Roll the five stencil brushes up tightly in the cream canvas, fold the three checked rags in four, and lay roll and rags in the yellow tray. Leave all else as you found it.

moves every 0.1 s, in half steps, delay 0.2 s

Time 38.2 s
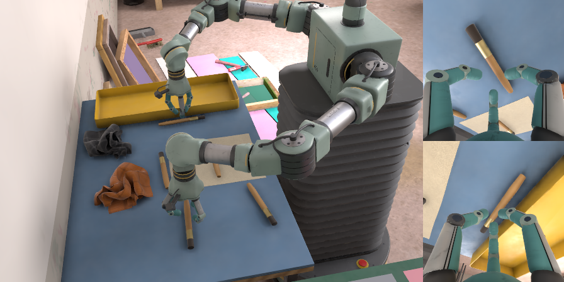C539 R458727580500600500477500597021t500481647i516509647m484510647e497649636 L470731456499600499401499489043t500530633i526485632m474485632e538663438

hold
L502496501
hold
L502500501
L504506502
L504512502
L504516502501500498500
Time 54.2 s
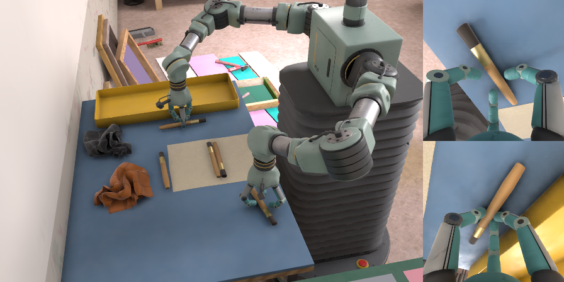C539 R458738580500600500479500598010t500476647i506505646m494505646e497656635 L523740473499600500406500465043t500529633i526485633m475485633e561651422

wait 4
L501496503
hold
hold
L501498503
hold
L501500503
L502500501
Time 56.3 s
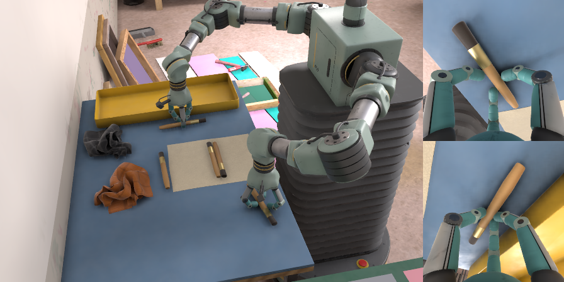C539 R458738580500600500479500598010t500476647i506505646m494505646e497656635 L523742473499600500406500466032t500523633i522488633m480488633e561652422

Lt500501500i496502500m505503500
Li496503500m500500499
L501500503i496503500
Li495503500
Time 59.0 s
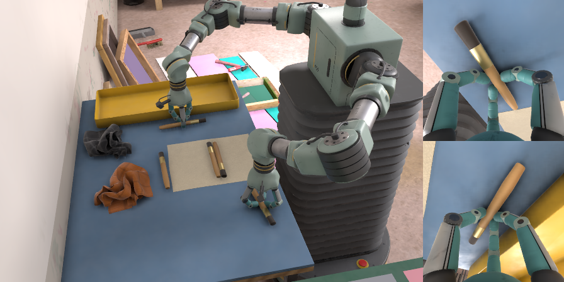C539 R458738581500600500479500598010t500476647i506505646m494505646e497656635 L523742474499600500406499466019t500522632i512492632m487491631e560652422

R502484501 L502484501
R504480502 L502480501
R504478502 L504478502
R504478502 L501478503
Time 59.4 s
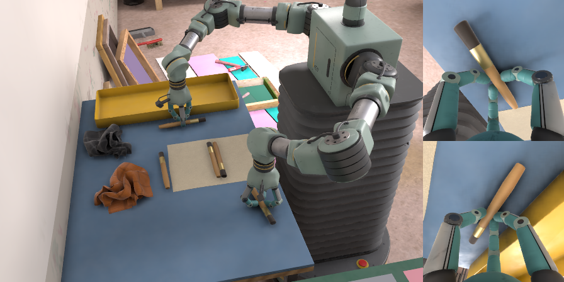C539 R457737581500600501479499598010t500477647i506505646m494505646e497655635 L523741473500600500406500466019t500522633i512492632m487491632e561651422

R502478501 L501478503
R502478501 L501478503
R502478501 L502478501
R502480501 L502480501
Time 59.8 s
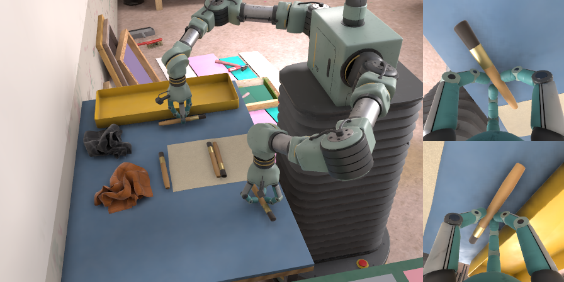C539 R458733581500600501479499598010t500477647i506505646m494505646e497653635 L523737474499600500406500466019t500522633i512492632m487491632e562650422

R502482501 L502482501m499503499
R502486501 L502486501
R502488501 L502488501
hold
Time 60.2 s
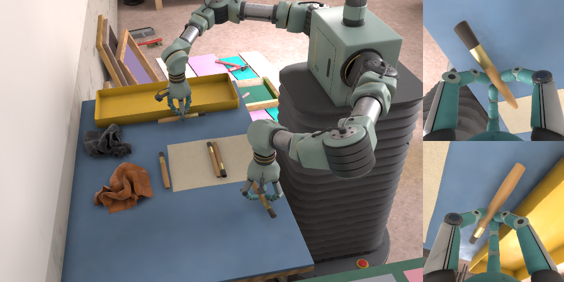C539 R458730581500600501479499598010t500477647i506505646m494505646e497651636 L523734474499600500406500466019t500522633i512492632m486492632e563648421

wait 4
R503498504
R503500504
hold
hold
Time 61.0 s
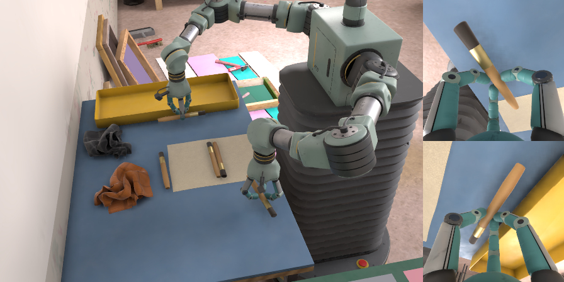C539 R458729581500600501479499598010t500477647i506505646m494505646e497650636 L523733473500600500406500466019t500522633i512492632m486492631e563648421

hold
R505496498499504502500
R508496493498510504500
R514496487497516505500
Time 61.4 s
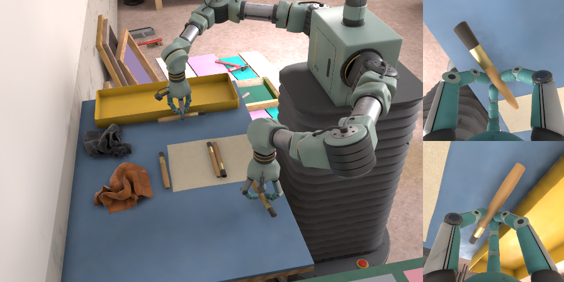C539 R458730581500600501479499598010t500477647i506505646m494505646e497651636 L523733473500600500406500466019t500522633i512492632m486492631e563648421

R517496482499520506500
R520496479499526506500
R522496476498528508500
R525496475495530509500
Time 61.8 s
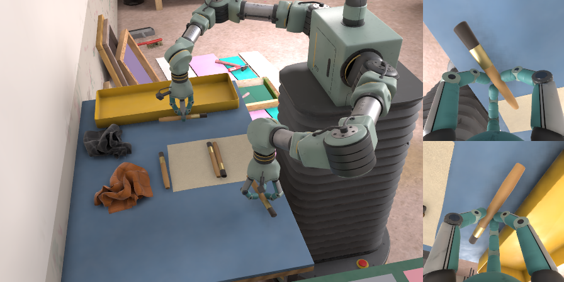C539 R460729578497600500489500599010t500477647i506505646m494505646e498651636 L523733473500600500406500466019t500522633i512492632m486492631e563648421

R525496475495530509500
R523496474495530509500
R523496474495530509500
R523496474495530509500
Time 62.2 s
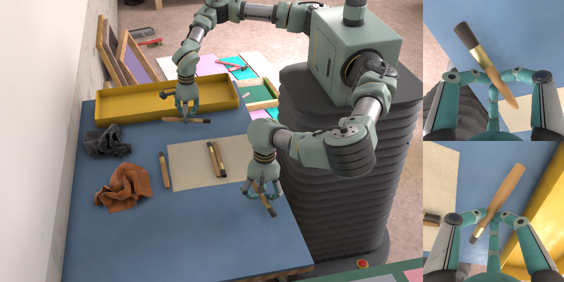C539 R463729573491600499508502600010t500477647i506505646m494505646e497651636 L523733473500600500406500466019t500522633i512492632m486492631e563648421

R525496475495530509500 Lt500495497i500504499
R525496475493530508500
R525498475493530508500
R523498474493530508500
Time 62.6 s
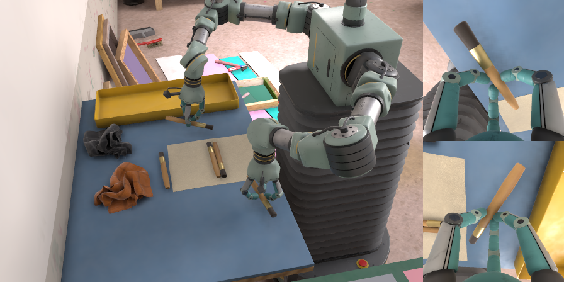C539 R467729568486599498526506596010t500477647i506505646m494505646e497652635 L523733473500600500406500466019t500522633i512492632m486492631e563648421

R523496474493530508500
R523496474492530507500
R523496474492530507500
R525496475492530507500
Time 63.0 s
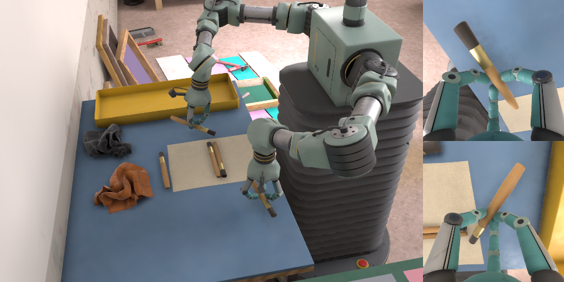C539 R471729563480598497543511589010t500477647i506505646m494505646e496653632 L523733473500600500406500466019t500522632i512492632m486492631e563648421

R525496475491530509500
R525496475491530509500
R523496474491530509500
R524496472491530509500
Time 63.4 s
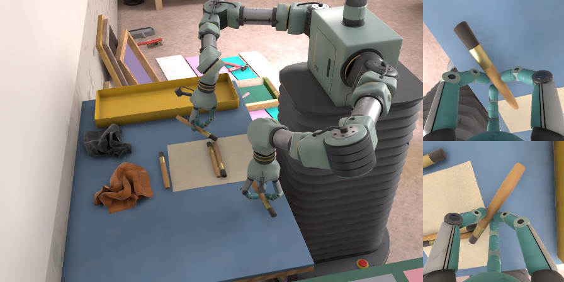C539 R475728559475597496559518579010t500477647i506505646m494505646e496655630 L523733473500600500406500466019t500522632i512492632m486492631e563648421

R528498470490528510500
R533500465488528509500
R536502460487526511500
R537504457488526514500
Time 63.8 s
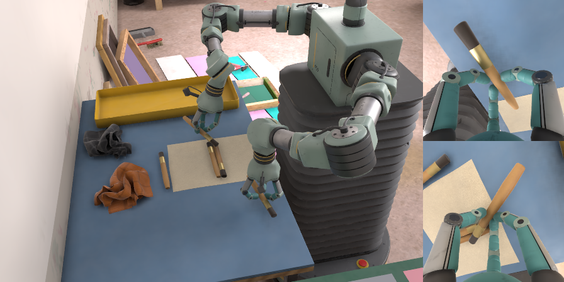C539 R479728553469595495571526566010t500477647i506505646m494505646e495657625 L523733473500600500406500466019t500522632i512492632m486492631e563648421

R538504455488524514500
R540504456486524513500
R539502458486526513500e499510440
R539502458486526513500e499492436
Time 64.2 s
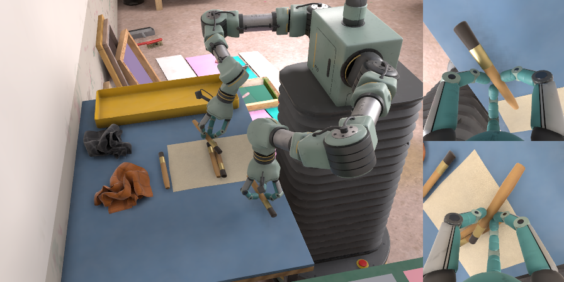C539 R485729545461592494578537552010t500477647i506505646m494505646e494659617 L523733473500600500406500466019t500522632i512492632m486492631e563648421

R537502457484524512500e503484428
R537502457484524512500e505482425
R539504458484524512500e508488422
R539506458483524514500e512488420
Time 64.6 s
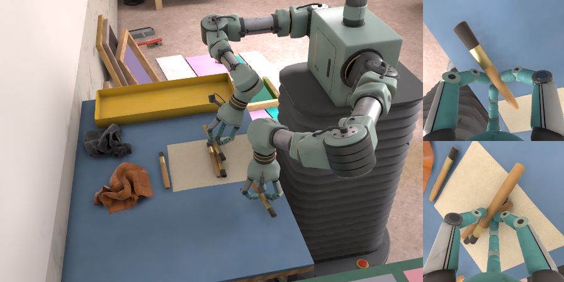C539 R491730537453588492581547535010t500477647i506505646m494505646e494659605 L523733473500600500406500466019t500522632i512492632m486492631e563648421

R538510459484522512500e515492424
R528518470486516508500e515494435 Le496500503
R518524480490510506500e514494450
R508524493e509498471
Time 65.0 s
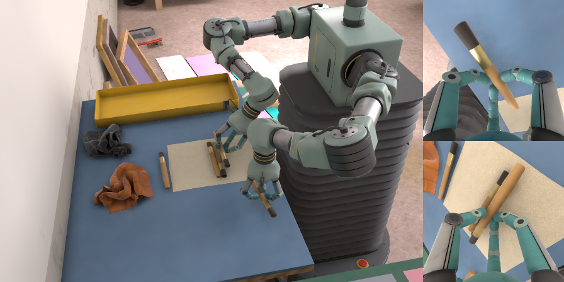C539 R498732529445583492581555519010t500477647i506505646m494505646e495656591 L523734473499600500406500466019t500522632i512492632m486492631e563648421

R504522500e505500482
R503514504e503506495
hold
hold
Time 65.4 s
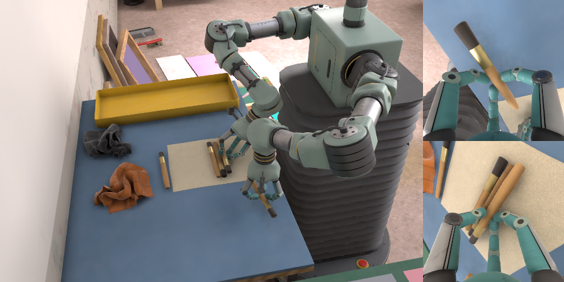C539 R499736527443582491580558514010t500477647i506505646m494505646e497656584 L524733473500600500406500466019t500522632i512492632m486492631e563648421

R502494501500500500500
hold
Ri491493494
Rt500507497i497497496m503497496
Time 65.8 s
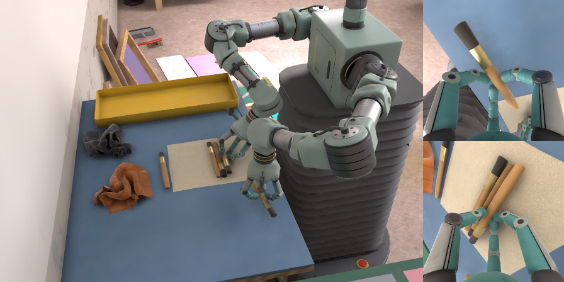C539 R499737527443582491581557514010t500477647i506505646m494505646e497656583 L523733473500600500406500466019t500522632i512492632m486492631e563648421

Rt500500498i509504499m491504499e503494495
Rt500496499i517508500m483508500
Rt500495500i518509502m482509502
Rt500496501i512506502m488506502
Ri505503501
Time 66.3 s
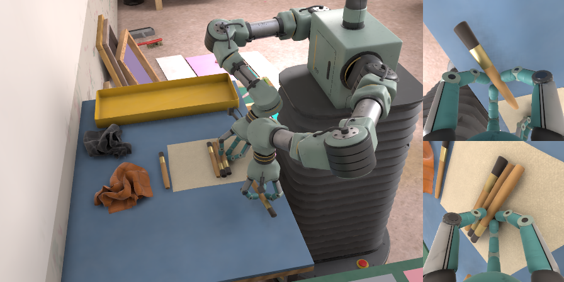C539 R499737527443582491581557514020t500476646i513508645m487508645e498655583 L523734473500600500406500466019t500522632i512492632m486492631e563648421

Rm497502500
Rm497502500
Re502498496
R502496501i502501500
Rm498502501
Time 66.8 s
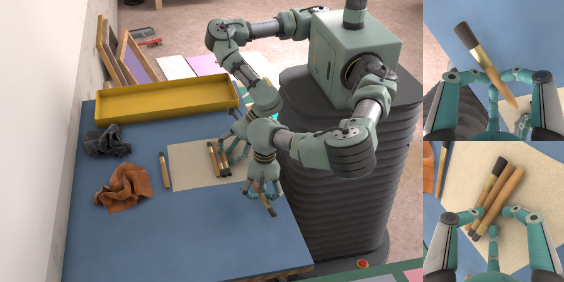C539 R499736527443582491581557514039t500472647i523513646m477513646e498654583 L523733473500600500406500466019t500522632i512492632m486492631e563648421

R501496503i502502500m498502501e502496496
R501496503i500501500
Ri499500500
R501496503m501500500
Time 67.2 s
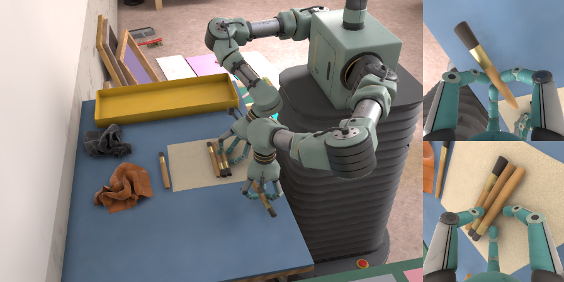C539 R499736527443582491581557515041t500472647i525514646m475514646e498653582 L523733473500600500406500466019t500522632i512492632m486492631e563648421

hold
hold
R504496502
hold
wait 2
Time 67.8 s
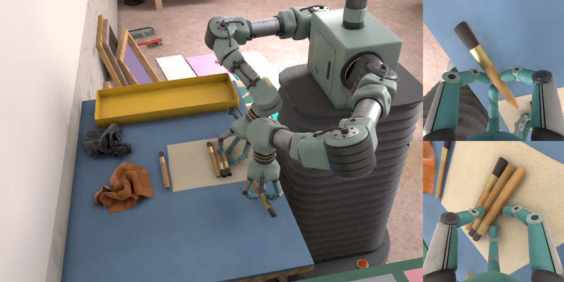C539 R499736527443582491581557514040t500472647i524514646m475515647e498652582 L523733473500600500406500466019t500522632i512492632m486492631e563648421

R503488504t500496500i504502500m497502500 L501494503e495492502
R505478503 L501490503
R507464504 L501486503
R511460508 L502486505
R511458522500500496500m499500500 L495484513
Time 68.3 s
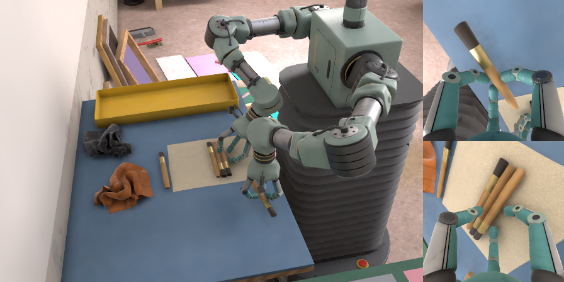C539 R499734527443582491581557515046t500469647i527516646m474516647e498650582 L523733473499600500406500466019t500522632i512492632m486492631e563647421

R509462537501500489500 L487486523500502500500
R508474552502500483500 L481490535
R505482562503502481500 L478494540500504500500
R506488565503502481500 L477496542500504500500
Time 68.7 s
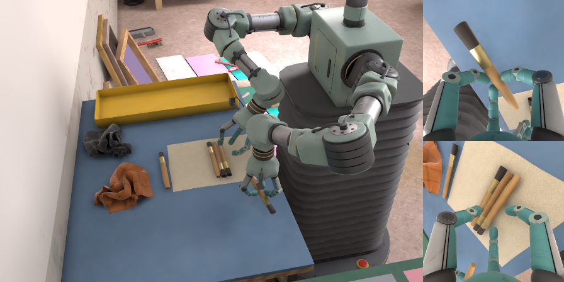C539 R501728530445583491582555515048t500468647i528516646m472516647e498646586 L522731475499600500406500466019t500522632i512492632m486492631e561646422

R506490565503500481500 L478498540500504500500
R507490563503500481500 L478498540500504500500
R506490565503500479500 L477498542499504502500
R506490565503500479500 L477498542499504502500
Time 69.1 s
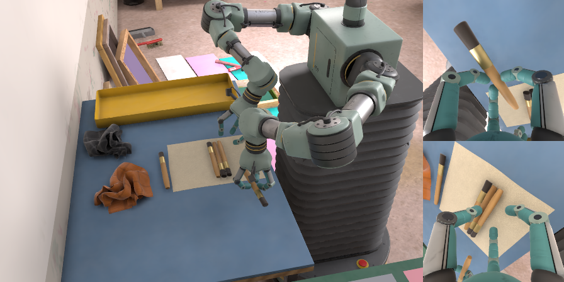C539 R502725541455589493588545515048t500468647i528516646m472516647e495644599 L518730482500600500405500468019t500522632i512492632m486492631e553645427

R505492566503500479500 L477498542500504500500
R504492564503500481500e505494578 L476496544500504500500
R505492562503502481500 L476498544500504500500
R505492557502502483500 L473498549500504500500
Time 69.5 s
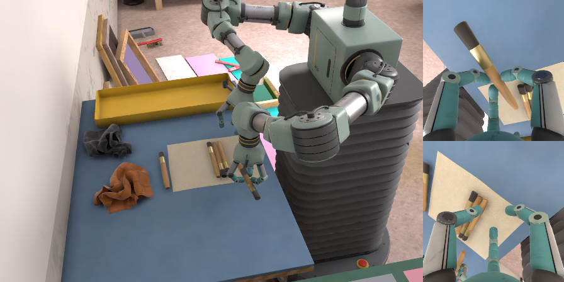C539 R503724552467594494593533516048t500468647i528516646m472516647e495644615 L514731489500600500404500471019t500522632i512492632m486492631e546645432

R506494551502500483500 L469500552500504500500
R505496544503500486500 L467500555500506500500
R505496541502500488500 L467500555e454498550
R506496540501500489500 L468500553502506501500
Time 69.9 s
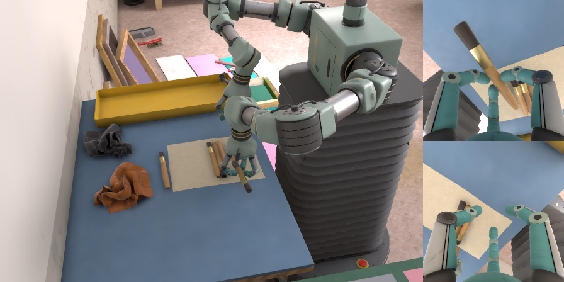C539 R504723563478597496596522516048t500468647i528516646m472516647e496643628 L508731497500600500404500473019t500522632i512492632m486492631e538646439

R506496540501500489500 L470500554
R507496538502500488500 L470500554499506502500
R507496538504500489500 L469500556499506502500
R506496540502502488500 L467500555500506500500
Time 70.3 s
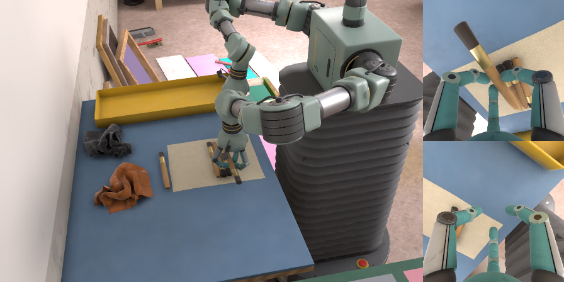C539 R505723570485599497598515516048t500468647i528516646m472516647e498644636 L502731507500600500403500476019t500522632i512492632m486492631e530646448

R506496540502502488500 L468502553500504500500
R506496540502500488500 L468502553500504500500
R508496536503500490500 L469504552500506500500
R506498531502500492500 L475510541
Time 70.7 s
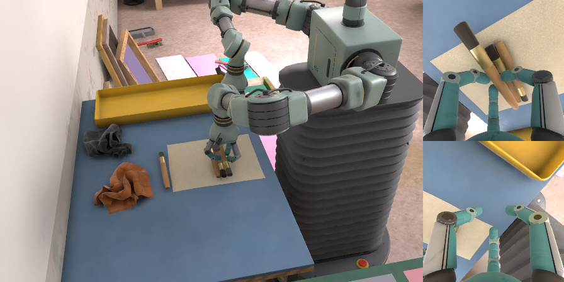C539 R506723577493600499599507516048t500468647i528516646m472516647e501644644 L496732517500600500402500479019t500522632i512492632m486492631e524647458

R505498521501500494500 L482518529
R503498511 L491520516
R503498504501500498500 L499520506
L502512501
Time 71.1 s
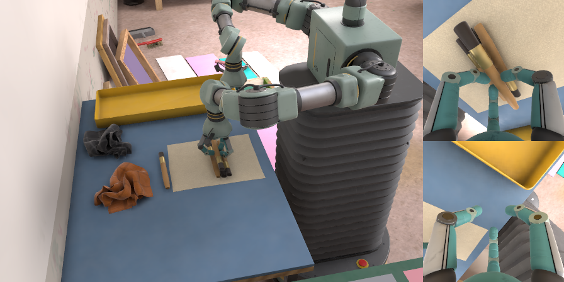C539 R507723583499600500599501516048t500468647i528516646m472516647e504644650 L491734525500600500402500482019t500522632i512492632m486492631e519649466

hold
hold
hold
hold
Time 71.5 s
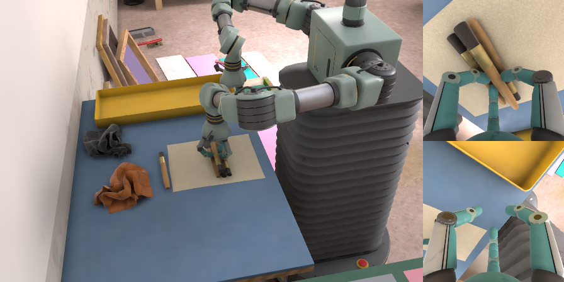C539 R507723583500600500599500516048t500468647i528516646m472516647e504644650 L491737526500600500402500482019t500522632i512492632m486492631e518651467

hold
R502496496 L502498496
hold
hold
L504498497
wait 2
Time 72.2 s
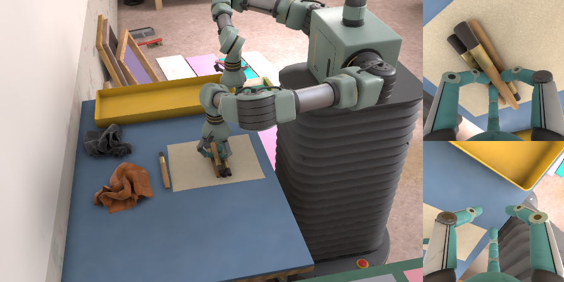C539 R507723583500600500599500516048t500468647i528516646m472516647e504644650 L491737526500600500402500482019t500522632i512492632m486492631e519651467

Lt500496498i500503499m500502500
Lt500499500i500501500m500501500
Lt500501500i501500500m499500500
Lt500502500i502499500m498499500
Lt500503499i503498500m496498500
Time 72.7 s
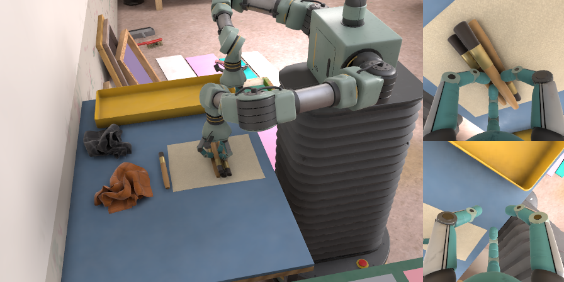C539 R507723583500600500599500516048t500468647i528516646m472516647e504644650 L491737526500600500402500482020t500523633i512492632m486492632e519651467

Lt500504499i504498500m496498500
Lt500506500i511494501m492495501
Lt500503500i510495500
Lm494497500
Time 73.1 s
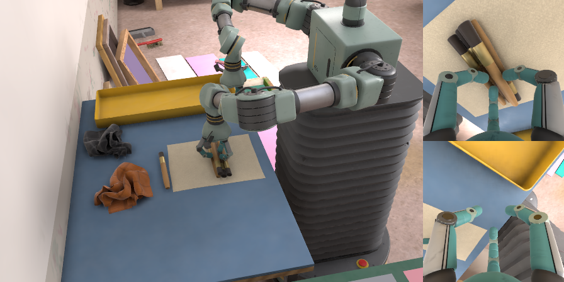C539 R507723583500600500599500516048t500468647i528516646m472516647e504644650 L491737526500600500402500482028t500527632i515490632m482490632e519651467

Lm497499500
L503496499i502500500
hold
L500496500
L500496500
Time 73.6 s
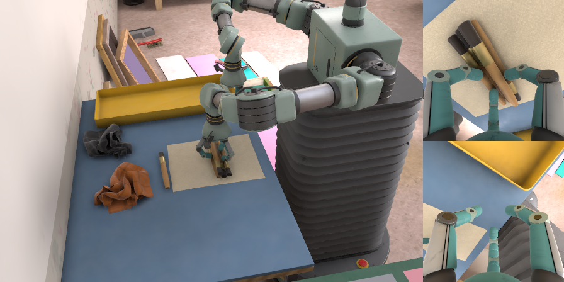C539 R507723583500600500599500516048t500468647i528516646m472516647e504644650 L491737526500600500402500482041t500529632i525486632m476486632e519651467

hold
L503496499
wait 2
L503488499
L501478498
